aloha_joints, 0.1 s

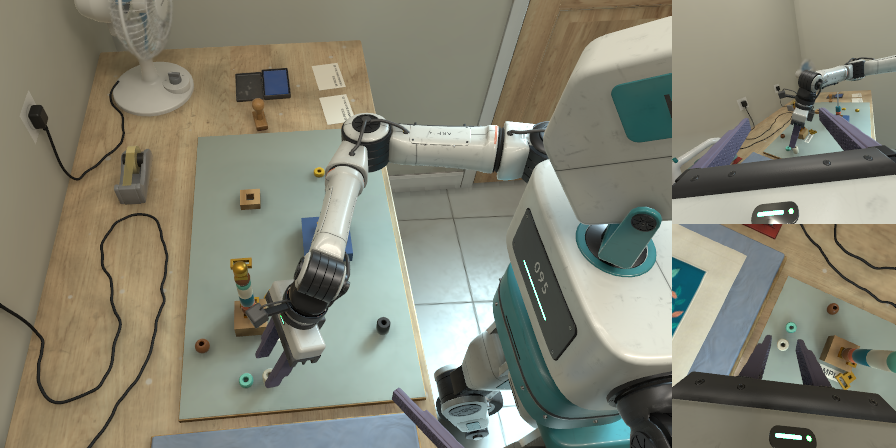R joints 85 19 -84 92 -113 83 58, 549 -17 81, 36 10 -93, 26 -96 0, 46. L joints 2 45 22 134 -77 56 -29, 424 175 293, 56 -83 -7, -83 -55 -6, 128. Torso joints 375. Base. Camera 488 386 1015, -7 -60 -80, -99 11 1
[0.029, 0.783, 0.386, 2.346, -1.347, 0.978, -0.512, 1.00, 1.490, 0.326, -1.467, 1.609, -1.974, 1.449, 1.016, 0.36, 0.375, 0.000, 0.000, 0.000]

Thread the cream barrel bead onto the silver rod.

[0.029, 0.783, 0.386, 2.346, -1.347, 0.978, -0.512, 1.00, 1.450, 0.329, -1.492, 1.608, -2.013, 1.413, 1.025, 0.36, 0.375, 0.000, 0.000, 0.000]
